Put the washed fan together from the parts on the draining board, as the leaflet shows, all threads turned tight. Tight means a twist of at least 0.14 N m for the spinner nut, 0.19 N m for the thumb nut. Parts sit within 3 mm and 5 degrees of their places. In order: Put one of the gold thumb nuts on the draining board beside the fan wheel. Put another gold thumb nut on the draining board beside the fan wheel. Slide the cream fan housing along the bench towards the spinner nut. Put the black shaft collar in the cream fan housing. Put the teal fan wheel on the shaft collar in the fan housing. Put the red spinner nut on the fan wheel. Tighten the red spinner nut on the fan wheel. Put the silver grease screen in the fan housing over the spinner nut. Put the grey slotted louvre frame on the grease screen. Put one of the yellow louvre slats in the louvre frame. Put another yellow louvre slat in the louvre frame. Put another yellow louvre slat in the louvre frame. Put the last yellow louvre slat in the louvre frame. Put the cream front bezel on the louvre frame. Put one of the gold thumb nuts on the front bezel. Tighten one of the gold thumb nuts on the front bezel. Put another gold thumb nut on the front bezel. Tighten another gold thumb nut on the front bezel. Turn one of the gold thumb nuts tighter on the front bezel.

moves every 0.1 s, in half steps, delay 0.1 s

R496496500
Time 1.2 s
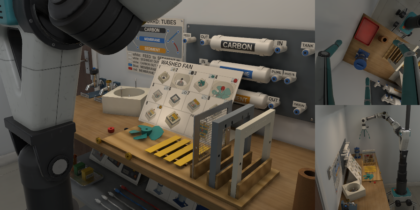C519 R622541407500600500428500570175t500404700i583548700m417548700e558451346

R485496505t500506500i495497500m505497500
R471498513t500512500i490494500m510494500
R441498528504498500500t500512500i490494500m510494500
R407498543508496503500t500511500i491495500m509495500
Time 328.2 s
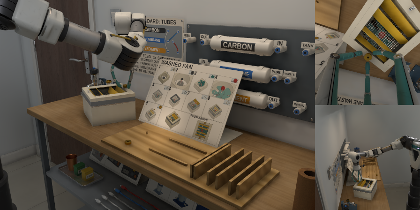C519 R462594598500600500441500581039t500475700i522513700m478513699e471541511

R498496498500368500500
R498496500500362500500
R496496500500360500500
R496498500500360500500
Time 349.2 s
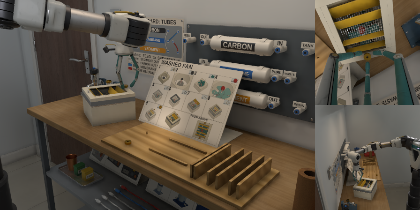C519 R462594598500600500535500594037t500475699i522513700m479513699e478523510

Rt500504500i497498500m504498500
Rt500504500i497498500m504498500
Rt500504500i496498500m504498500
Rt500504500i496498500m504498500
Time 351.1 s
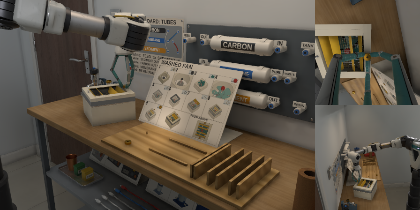C519 R462594598500600500598500478020t500484699i514509699m486509699e477526510

R498496500502644500500
R496496500500644498500
R498496500500644498500
R498496500500644498500
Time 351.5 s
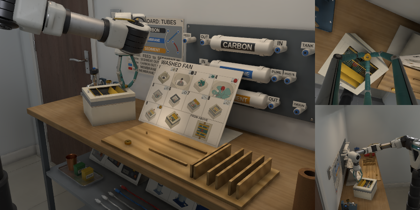C519 R462594598500600500549500413020t500484699i514509699m486509699e477528510

R498496500500644500500e494520497
R498496500500644500500i488492496m512490495
R498496500500644500500
R498496500500644498500
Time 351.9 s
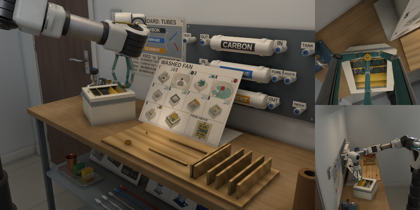C519 R462594598500600500469500405020t500484699i514509699m486509699e476531510

R498496500500642498500
R498496500500642498500
R498496500500644500500
R498496500500644500500
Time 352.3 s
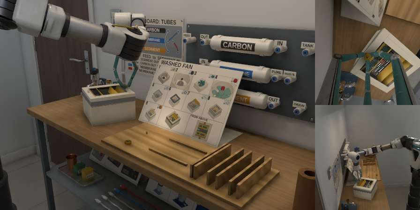C519 R462594598500600500409500458020t500484699i514509699m487509699e475534511

R498496500500644500500e488526501
R498496500500644500500
R498496498500644500500
R498496498500644498500
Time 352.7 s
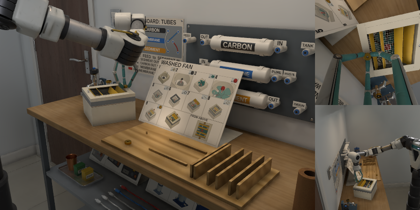C519 R462594598500600500408500540020t500484699i514508699m487508699e473537511

R498496498500618498500
R498496498500574500500
R498496498500534500500
hold
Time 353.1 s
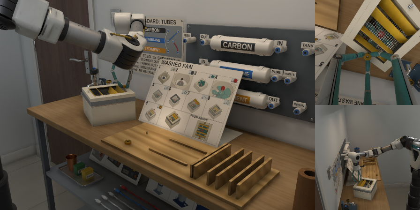C519 R462594598500600500448500585020t500484699i514508699m487508699e471541511

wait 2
Rt500507498i490495497m508493497
Rt500502499i496498499m503498499
Rt500499500i501500500m499500500
Rt500499500i501500500m499500500
Rt500498500i501501500m498501500
Rt500498500i502501500m498501500
Rt500494500i505503500m494503500
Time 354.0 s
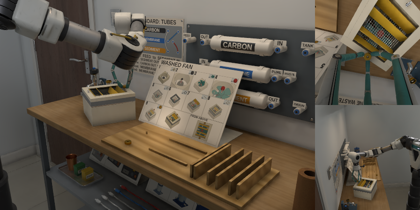C519 R462594598500600500450500587024t500482699i516510700m485510699e471541511

Rt500494500i505503500m494503500
Ri504502500m495502500
hold
hold
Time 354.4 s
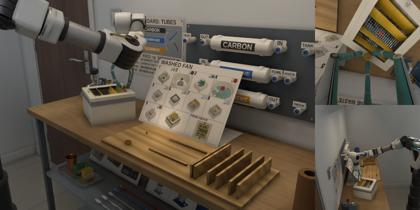C519 R462594598500600500450500587037t500475699i522513700m479513699e471541511

R496498500500494500500
R496498500500482500500t500499501
R496496500500444500500
R498496498500404500500
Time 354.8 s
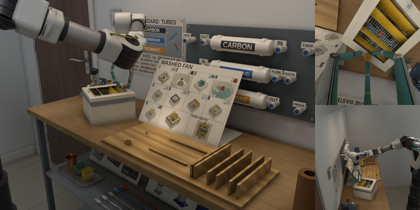C519 R462594598500600500445500583038t500474700i522513700m478513699e471540511

R498496498500376500500
R496498500500364500500
R496498500500360500500
R496498500500358500500
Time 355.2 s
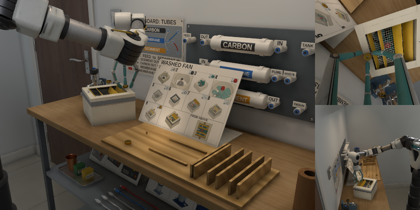C519 R462594598500600500404500529039t500474700i522513700m478513699e473537511

R498496498500358500500
R498496498500358500500
R496496500500358500500
R496496500500358500500
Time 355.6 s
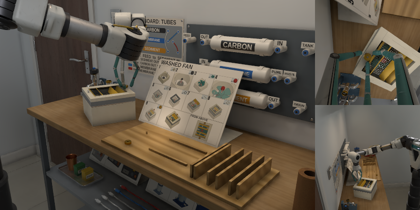C519 R462594598500600500409500458039t500474700i522513700m478513699e475534511

R496498498500358500500
R498498498500358500500
R498498498500358500500e504492496
R498496500500358500500
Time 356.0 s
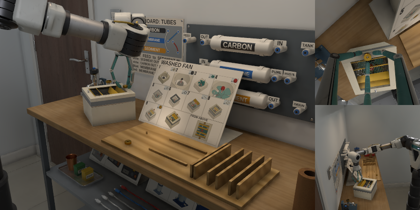C519 R462594598500600500469500405039t500474700i522513700m478513699e476530511

R496496500500358500500
R496496500500358500500
R496498498500358500500
R496498498500358500500
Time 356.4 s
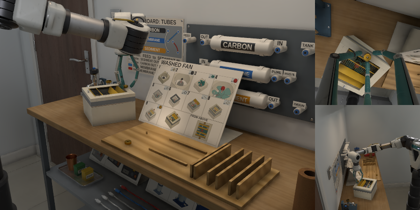C519 R462594598501600500557499418039t500474700i522513700m478513699e476528511

R498496500500358500500
R498496500500358500500
R498498498500358500500
R496498498500358500500
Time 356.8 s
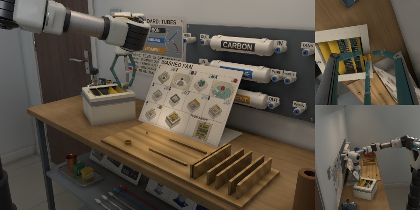C519 R462594598501600500597499476039t500474700i522513700m478513699e477526510

R498498498500358500500
R496496500498358500500
R496498500498358500500
R496496500498366500500
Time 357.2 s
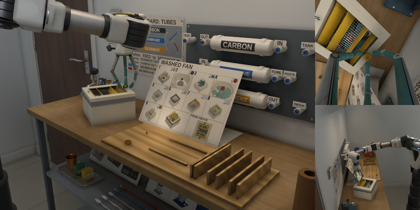C519 R462594598500600500583500555039t500474700i522513700m478513699e478524510

R498498500500404500500
R498498498500448500500
R496498498500480500500
R496496500
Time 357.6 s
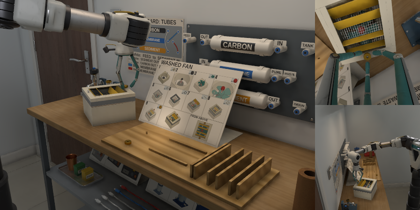C519 R462594598500600500536500593039t500474700i522513700m478513699e478522510

R496496500
hold
Rt500506500i495497500m504497500
hold
Rt500506500i495497500m504497500
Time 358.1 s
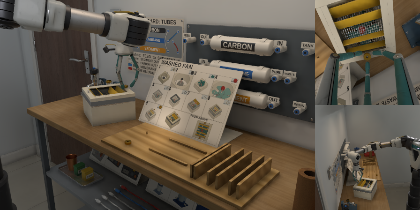C519 R462594598500600500534500594036t500475700i521512700m479512699e478522511

Rt500506500i495497500m504498500
Rt500506500i495497500m504498500
Rt500501500i495497500m504498500
Rt500503499i498499499m501500500
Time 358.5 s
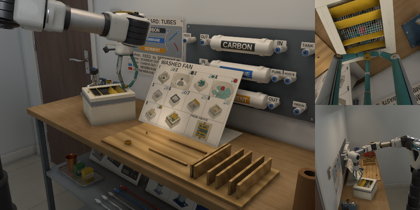C519 R462594598500600500534500594023t500482700i515509700m484509700e478522511

Rt500507498i493496498m506497498
Rt500512496i488493495m511494496
Rt500514495i485491494m514492494
R498498500500524500500m513491495
R498496500500568500500
R498496500500610500500
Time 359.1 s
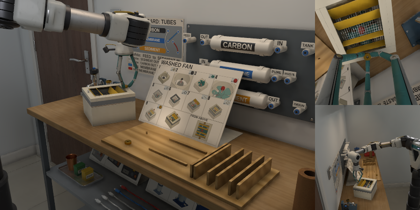C519 R462594598500600500537500593020t500484699i514508700m486509699e478522511

R496496500502634500500
R496496500502642500500
R496496500500642498500
R498496500500642500500e496518498
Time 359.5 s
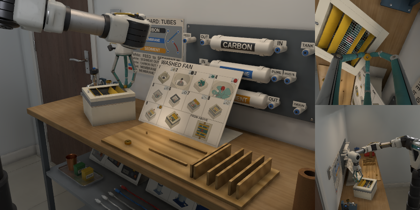C519 R462594598500600500592500539020t500484699i513508699m486509699e478524510

R498496500500644500500
R498496500500644500500
R496496500500644498500
R496496500500644498500
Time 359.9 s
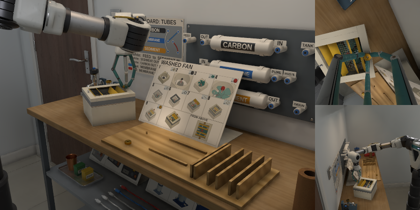C519 R462594598500600500591500459020t500484699i513509699m486509699e477526510

R496496500500644498500i487490495m513490495
R498496500502644500500
R498496500502644500500
R498496500500644500500
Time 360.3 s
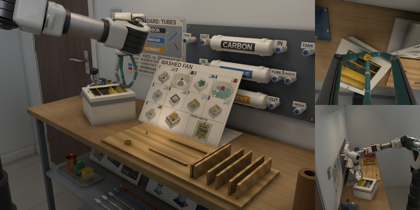C519 R462594598500600500540500408020t500484699i513509700m485509699e477528511

R496496500500644500500t500511497i487489494
R496496500500644500500e492522501
R496496500500644498500
R498496500500644500500
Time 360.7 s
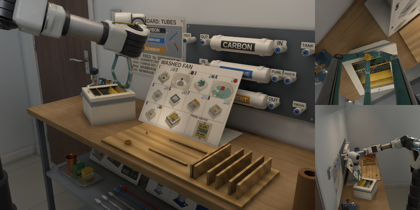C519 R462594598500600500450500413020t500484699i514508700m486509699e476531510

R498496500500644500500
R498496500500642500500
R498496498500642498500
R498496498500644498500
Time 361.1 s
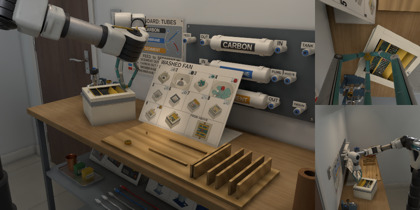C519 R462594598500600500402500478020t500484699i515507700m486509699e474535511

R498496498500644500500i484492494m511490495
R496496498500644500500
R496496498500644500500
R496496498500620500500e488524503
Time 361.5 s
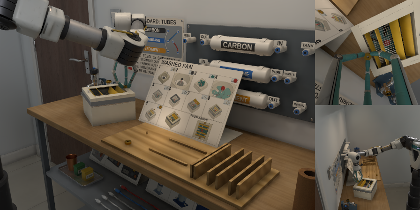C519 R462594598500600500418500558019t500484699i515507700m487508699e473538511

R496496498500574500500
R496496500500534500500i482494494
hold
hold
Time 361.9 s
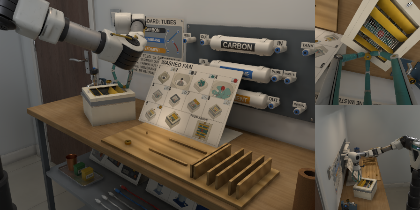C519 R462594598500600500449500586019t500484700i516506700m487508699e471541511

hold
Rt500509498i486496496m507493497
Rt500503499i495499499m502498499
Rt500499500i501500500m499500500
Rt500499500i501501500m499501500
Rt500499500i501501500m498501500
Rt500498500i502502500m498501500
Rt500495499i504503499m495503500
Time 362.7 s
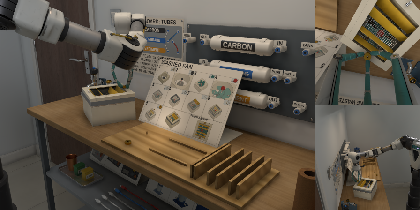C519 R462594598500600500450500587024t500481700i518507700m485509699e471541511

Rt500492499i505505499m494503500
Rt500494500
Rt500498500m497501500
Ri500501500
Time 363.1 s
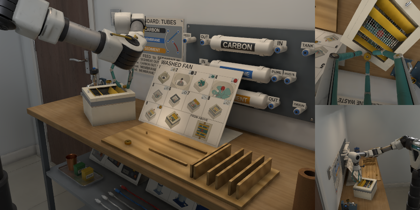C519 R462594598500600500450500587039t500473699i523512699m479512699e471541511

R498498498500494500500
R496498498500482500500
R496496498500446500500
R496496500500408500500
R498496500500378500500
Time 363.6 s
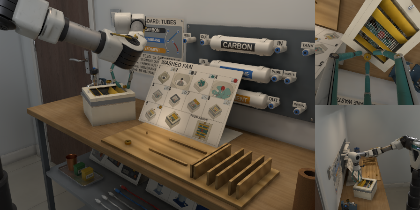C519 R462594598500600500441500581039t500474699i523513699m478513699e472540511

R498498500500366500500
R498496498500364500500
R496498498500364500500
R498496500500362500500
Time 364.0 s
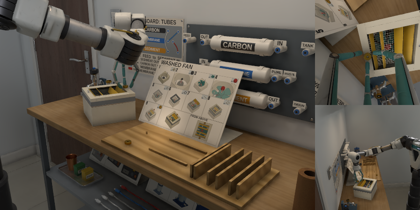C519 R462594598500600500402500521039t500474699i523513699m478513699e473536511

R496498498500362500500
R496496500500362500500
R496496498502362500500
R498496498500362500500
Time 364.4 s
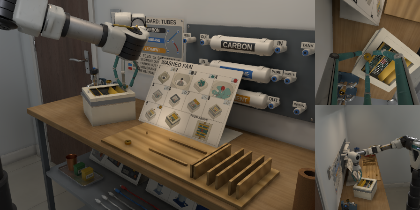C519 R462594598500600500417500444039t500474699i523513699m478513699e475533511

R498498498500370500500
R498498500500406500500
hold
hold
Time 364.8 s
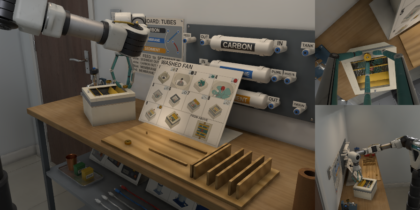C519 R462594598500600500475500403039t500474699i523513699m478513699e476530511

hold
hold
hold
Rt500504500i496498500m504498500
hold
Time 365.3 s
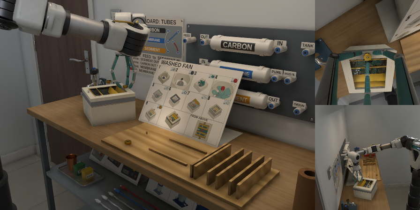C519 R462594598500600500483500401039t500474699i523513699m478512699e476530511

Rt500504500i496498500
Rt500504500i496498500m504498500
Rt500504500i496498500
Rt500504500i496498500m503498500
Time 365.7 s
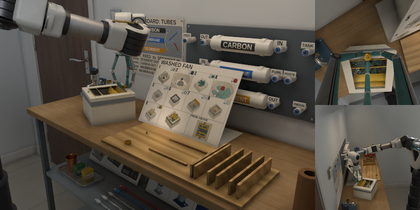C519 R462594598500600500483500401026t500480699i517510699m483510699e476530511

Rt500504500i496498500m499500500
Rt500504500i496498500
Rt500502499i497498499m504498499
Rt500505498i492495497m509495497
Rt500507497i491494496m511494497
Rm509495497
R496496498500518500500
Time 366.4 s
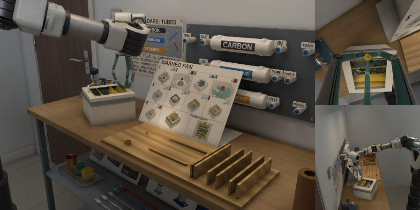C519 R462594598500600500483500401020t500484699i514508699m485508699e476530511

R496496498500550500500
R496496498500580500500
R496496498500598498500
R496496500500604498500i489498497m506493498e492518499
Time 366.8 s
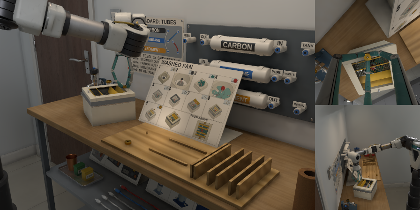C519 R462594598500600500455500411020t500484698i515505699m486511699e476531510

R496496500500606500500i488500497m505490498
R496496500500588500500t500507498i487502497m505488497
R496496500500556500500t500508498i484504496m505486496
Ri482504495m507484495
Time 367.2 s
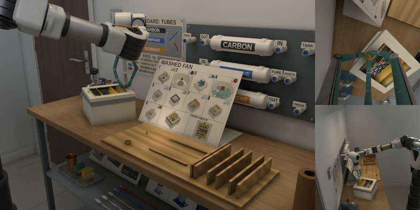C519 R462594598500600500414500448020t500485698i516502699m488512699e475533511

Rt500509497m507483495
Ri481505495m506482495
Rm507482495
Rt500506499i487503497m507490497
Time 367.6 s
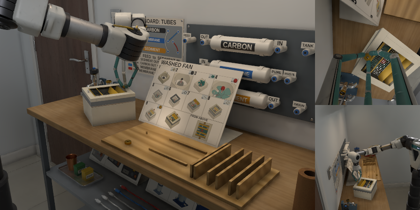C519 R462594598500600500411500454019t500485698i515503699m487511699e475534511

Rt500502499i496501499m502496499
Rt500499500i501500500m500501500
Rt500499500i501501500m499500500
Rt500498500i501502500m498500500
Rt500498500i501502500m497501500
Rt500494500i504505500m494502500
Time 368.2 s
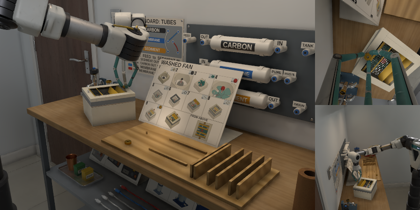C519 R462594598500600500411500454024t500483699i518503699m486513699e474534511

Rt500493500i505508500m494501500
Rt500495500i504507500m495500500
Rt500497501i501504501
Rm498499500
